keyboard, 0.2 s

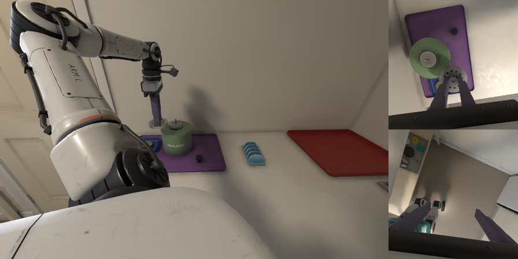R 385 113 -324, 0 100 0, 29 0 -96, 128. L -155 300 603, 0 100 0, 1 0 -100, 25. Base. Head 73 30. Camera 514, 0 50 86, 100 0 0

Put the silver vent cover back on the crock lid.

L> d28 r3 w34 x9
